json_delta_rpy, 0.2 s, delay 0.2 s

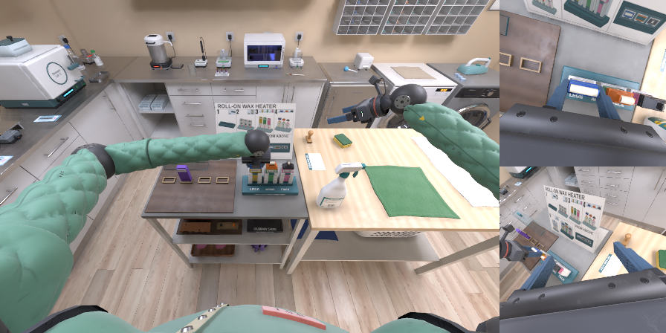R 783 -335 1262, 54 59 -60, 71 -71 -6, 110. L 704 -16 1061, 37 1 -93, 2 -100 0, 49. Base. Camera 144 -3 1672, 67 1 -74, 2 -100 0

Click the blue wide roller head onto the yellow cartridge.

{"right": {"position": {"x": -0.3, "y": 0.0, "z": 0.2}}, "left": {"position": {"x": 0.0, "y": -0.1, "z": -0.5}, "grip": 0.55}}
